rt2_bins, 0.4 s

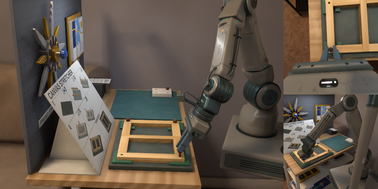R 281 402 870, 44 17 -88, 36 -93 0, 14. Camera 60 1344 1386, 33 -88 -33, -93 -36 2

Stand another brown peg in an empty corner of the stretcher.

0 128 128 125 128 128 128 254
